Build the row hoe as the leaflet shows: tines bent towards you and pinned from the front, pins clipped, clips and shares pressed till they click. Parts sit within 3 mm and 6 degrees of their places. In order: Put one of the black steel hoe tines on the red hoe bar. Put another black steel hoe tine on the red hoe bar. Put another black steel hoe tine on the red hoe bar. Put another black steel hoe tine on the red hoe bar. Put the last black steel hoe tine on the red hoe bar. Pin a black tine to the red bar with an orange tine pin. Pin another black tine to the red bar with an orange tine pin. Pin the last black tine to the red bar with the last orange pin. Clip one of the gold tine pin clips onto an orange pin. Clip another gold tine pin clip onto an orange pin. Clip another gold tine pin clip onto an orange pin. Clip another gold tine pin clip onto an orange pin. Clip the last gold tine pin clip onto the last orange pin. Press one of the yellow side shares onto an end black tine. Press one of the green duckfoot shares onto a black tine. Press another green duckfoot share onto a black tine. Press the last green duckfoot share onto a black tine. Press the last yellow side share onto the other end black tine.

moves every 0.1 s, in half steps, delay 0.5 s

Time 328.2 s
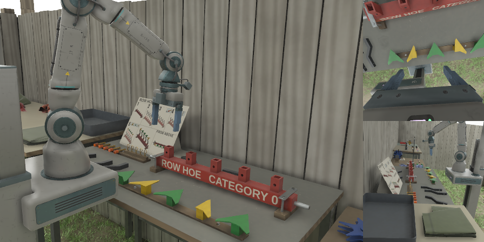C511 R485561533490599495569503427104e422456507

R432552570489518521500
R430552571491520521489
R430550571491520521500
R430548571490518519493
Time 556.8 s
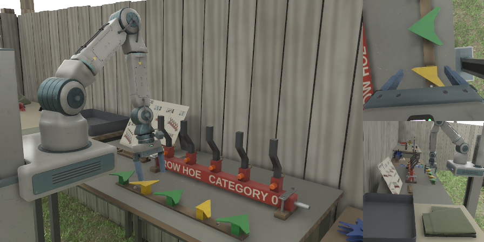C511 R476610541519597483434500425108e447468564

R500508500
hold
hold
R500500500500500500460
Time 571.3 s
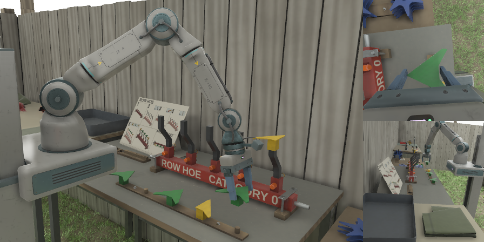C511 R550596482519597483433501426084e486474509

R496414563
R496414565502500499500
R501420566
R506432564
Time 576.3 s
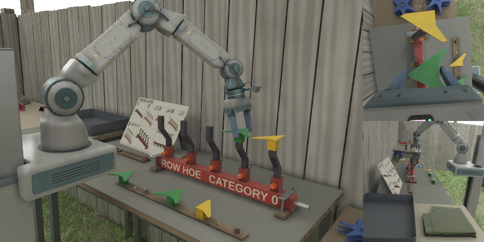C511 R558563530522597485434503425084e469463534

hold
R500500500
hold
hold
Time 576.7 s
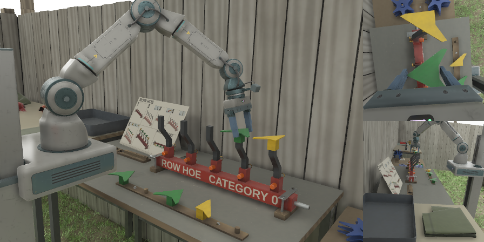C511 R558563530522596485434503425084e469463534

R500498500502500499500
R500496500
hold
hold
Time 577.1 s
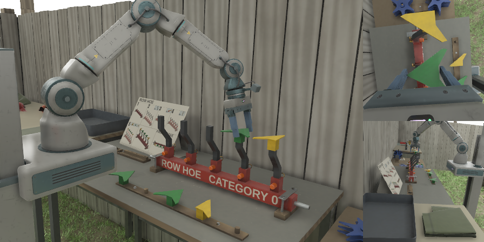C511 R558563530522596485434503425084e469463534

R500496500502498499516
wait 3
R500494500
R500476500
R492460501
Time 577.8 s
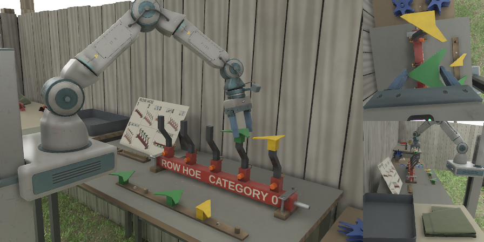C511 R558563530522596485434504425092e469463534

R468456501
R445462501
R418476503498500501500
R402494500498500501503
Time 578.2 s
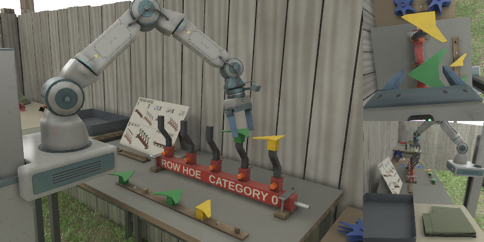C511 R558562530522596486435504424100e469462533

R398516489498500501500
R402536478499500503503
R418560473497502503500
R431576474
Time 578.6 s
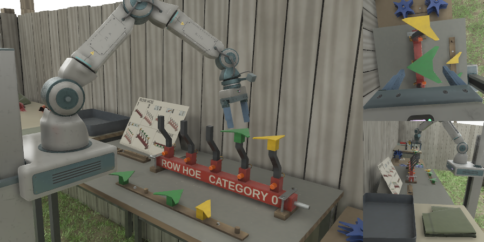C511 R552554530523596486435505424100e461456532

R439586478499500503500
R442588481
R444590487
R443592491
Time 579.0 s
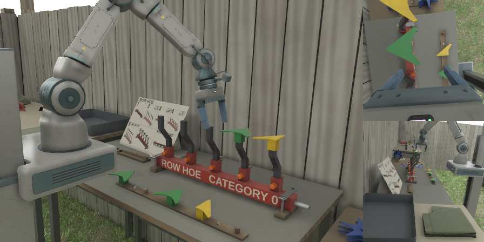C511 R530557528522596485435504424106e448447530

R445594490
R448592492
R455588493499500503500
R464578494
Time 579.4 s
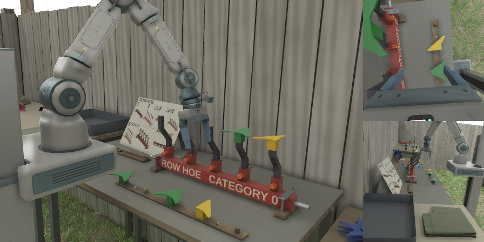C511 R516575523521596484434502425106e450449533

R480560497
R491540499
R498522501
R501510502
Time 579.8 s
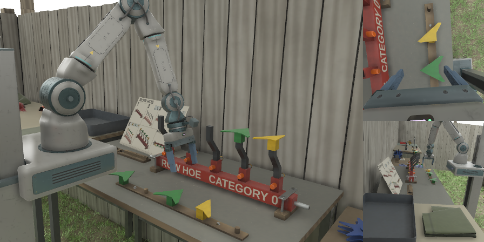C511 R505595521521596484434502425106e460458539

hold
R500502500
hold
hold
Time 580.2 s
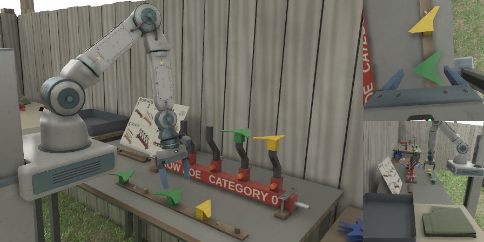C511 R500609520520597483434500425106e468468543

hold
R499520498500502500500
R499540496
R499546498500502500500
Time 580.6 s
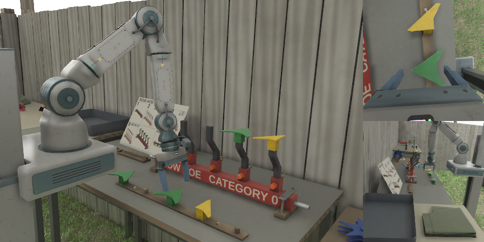C511 R500610520520597483434500425106e470469543

R498538501
R498522501
hold
hold
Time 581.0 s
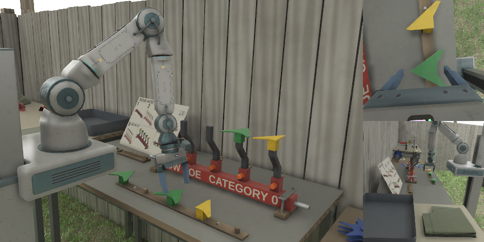C511 R499613520520597483434500425106e471471544

hold
R500500500500500500460
R500500500500500500460
R500500500500500500460
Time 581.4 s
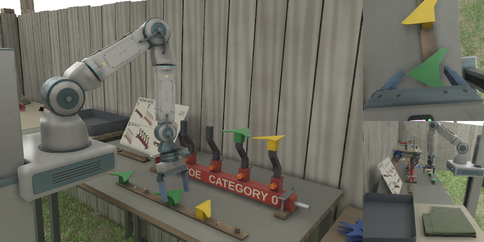C511 R499620520520597483433500426106e476478545

R500500500500500500490
R500490500500500500490
R500472500500500500490
R503448501
R505426502
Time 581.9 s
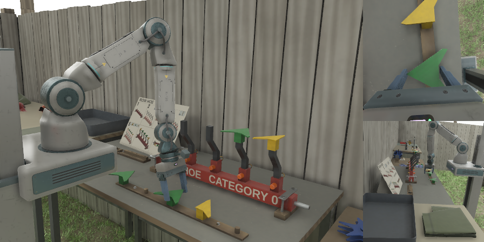C511 R499620520520597483433500426084e476478545

R512412508
R524408519
R533410526499500498500
R536412529
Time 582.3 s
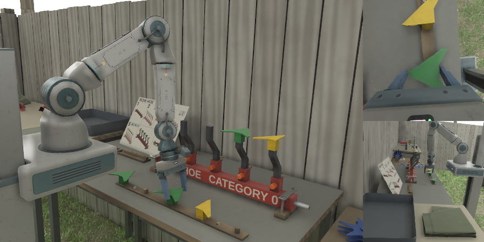C511 R499618520520597483433501426084e474476545

R537412531e445456484
R539410530502498499500e453460477
R541410530e456466480
R540412532e461474482
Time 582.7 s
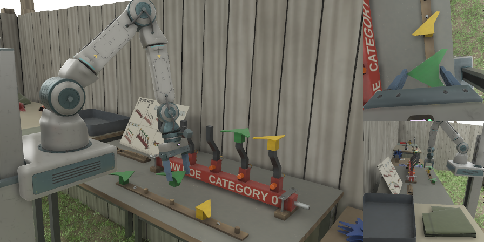C511 R502600522520597483433501426084e462461542

R539412530
R539412530
R540418532
R541432536501498497500
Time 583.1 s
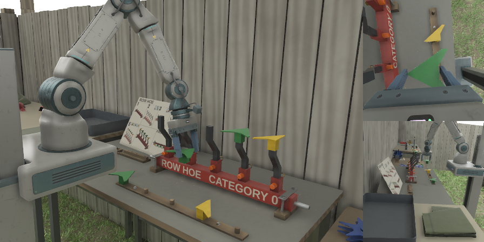C511 R510580528521597484434502425084e449451538

R537456537
R531480531500500500500
R521496522
R511500513
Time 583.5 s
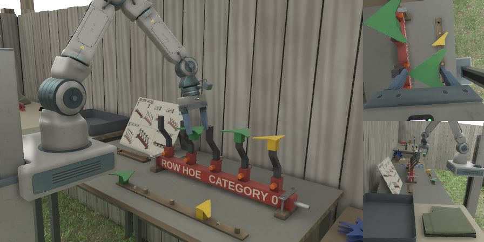C511 R518561535521597484434502425084e442446535

R505500507
hold
hold
hold
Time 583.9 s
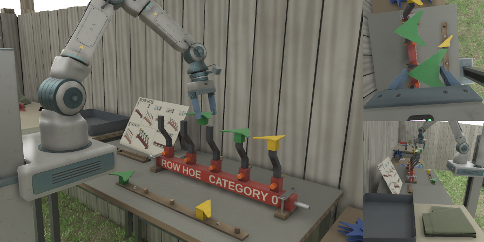C511 R526550543521597485434503425084e442446536

R500498500
hold
hold
hold
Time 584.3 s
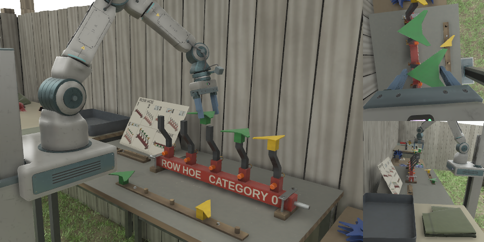C511 R528550545521597485434503425084e443447537

R508500510
R516500520499498498500
R520504527
R519506527501498497500
R516510520
R510512509
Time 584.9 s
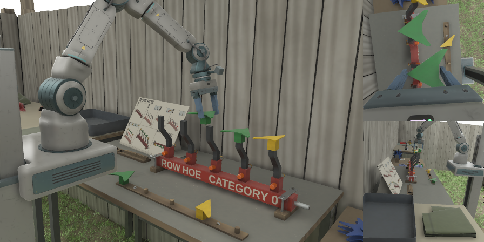C511 R528550545521597485434503425084e443447537

R504508505
hold
hold
hold
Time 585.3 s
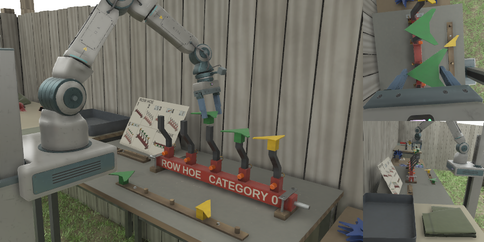C511 R532551550523596485435504424084e445450540

hold
R499502498
R499508498
R500510500
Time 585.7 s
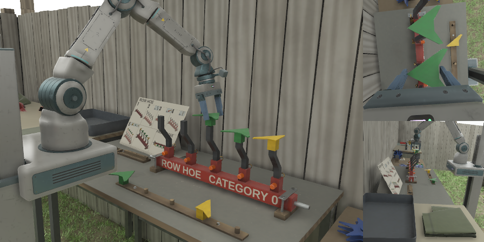C511 R533553551523596486435504424084e447451541

R500510500
R500510500
R500510500
R500510500
R500510500
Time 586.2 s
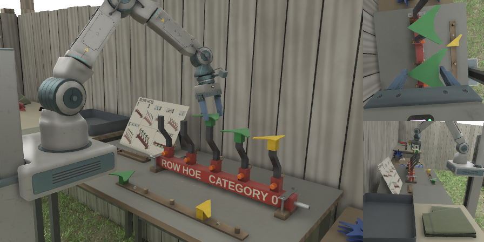C511 R533554551523596486436504424084e447451542

R500510500
R500510500
R500510500
R498510501
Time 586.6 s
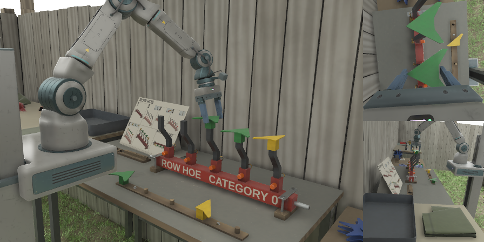C511 R533556551523596486435504424084e448452542

R500510500
R500510500
R499510498
R499510498
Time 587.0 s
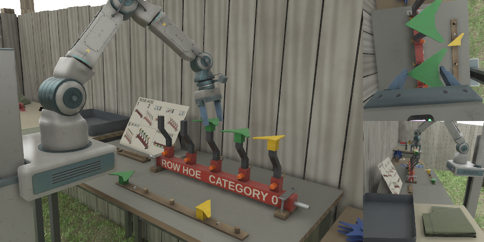C511 R533559551523596486435504424084e449453543

R500508500
R500508500
R500510500
R500514500
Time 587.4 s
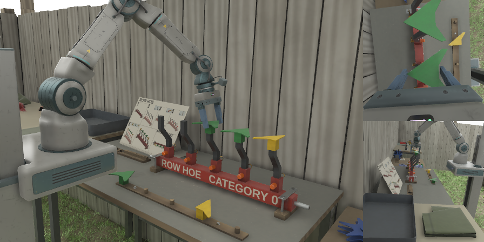C511 R533561551523596486435504424084e450454544

R500518500
R502500499500500500500
R500500500
hold
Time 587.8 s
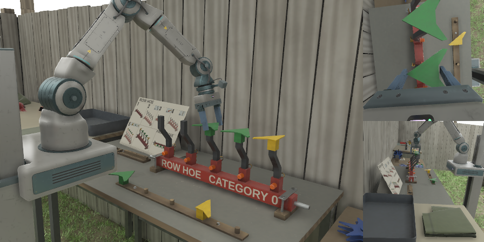C511 R533563551523596486435504424084e451455544

hold
hold
R500500500
hold
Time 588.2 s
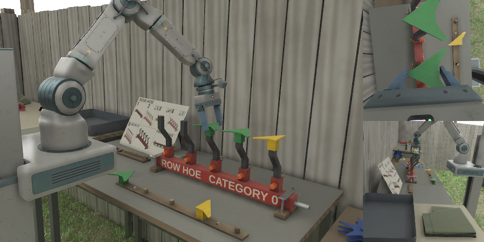C511 R533563551523596485435504424084e451455545

R500498500
R500496500
R500494500
hold
hold
R498498501
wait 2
R500498500
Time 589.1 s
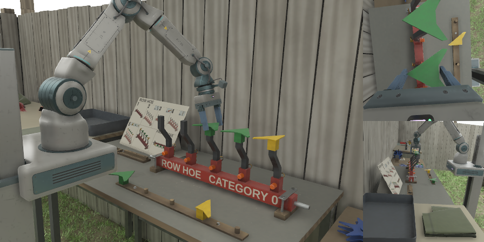C511 R533563551523596485435504424084e450455545

R499500498500500500516
hold
hold
hold
hold
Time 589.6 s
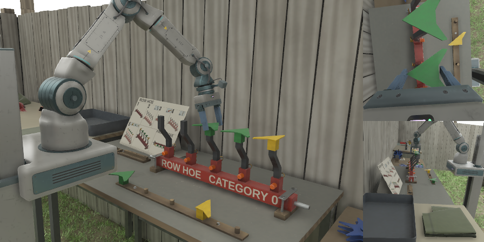C511 R533563551523596485435504424084e450455545

hold
R500496500
R501476502
R494456502
R476440509
R452436515
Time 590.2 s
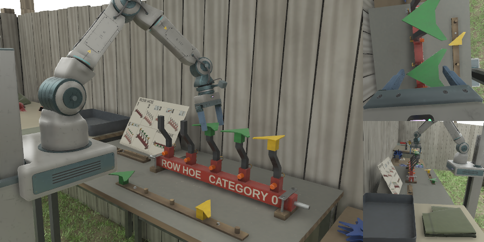C511 R533563551523596485435504424100e450455545

R428444524
R411460531
R403484532499500503500
R400508529499500503503
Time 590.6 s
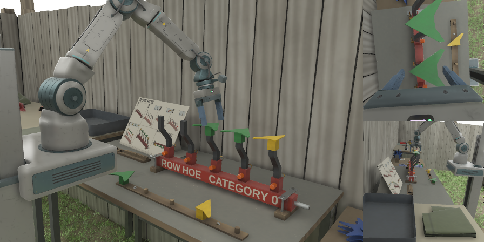C511 R532557552523596485435504424100e448453543

R404532523
R408550521499500503503
R413562519
R419570517
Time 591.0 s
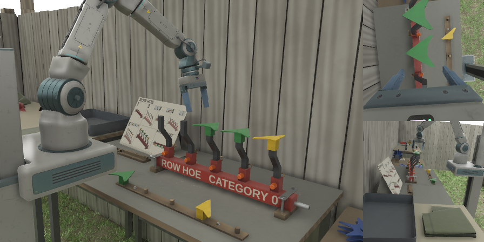C511 R515546557523596486436504424100e435445538

R424574513
R425578511
R425580511501502502500
R426580508499502503503
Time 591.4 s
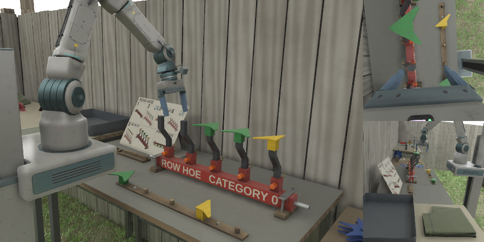C511 R495554562522596485435502424104e425441537

R427578505
R426578502
R427580497
R430580494
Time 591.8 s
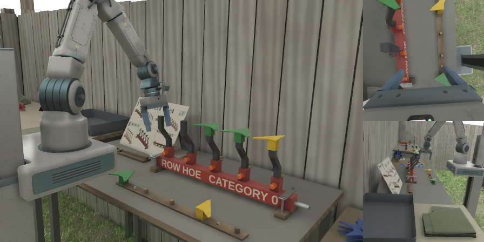C511 R478571565521596484435502424104e421444544

R437576491
R449572489501500502500
R469558492
R486542497
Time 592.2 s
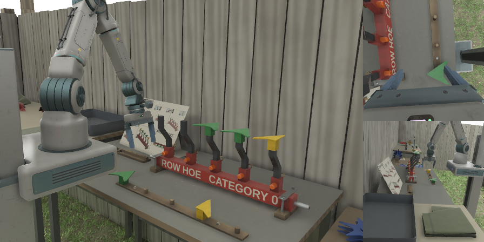C511 R462588566521596484435501424107e416452557

R496526500
R500512500
R500504500
hold
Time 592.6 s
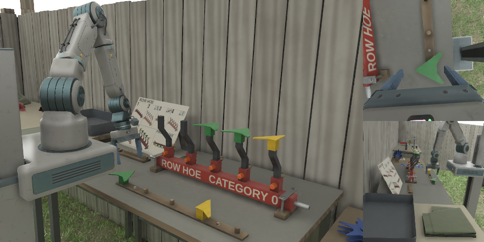C511 R449605564520597483435501424107e413463570

hold
hold
R502500499
hold
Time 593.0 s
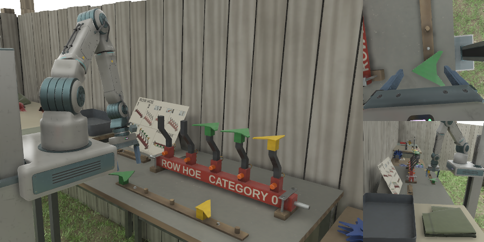C511 R448610564520597484435501424107e414468575

hold
hold
R498522501500502500500
R496542501
R497548503
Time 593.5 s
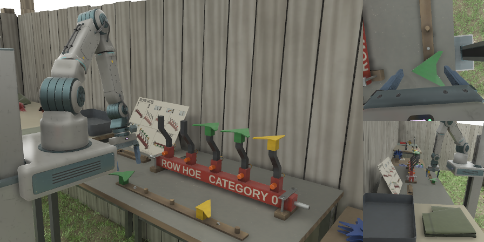C511 R448610564520597484435501424107e415468575

R498540501
R499524498
R500508500
hold
hold
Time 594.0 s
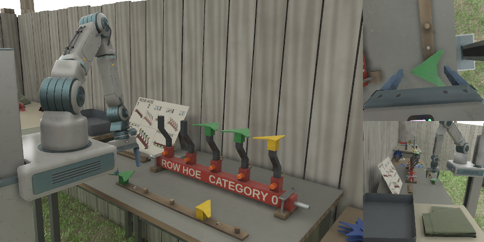C511 R448613564520597484434501425107e416473578

R500500500498500501460
R500500500498500501460
R500500500500500500460
R500500500500500500490
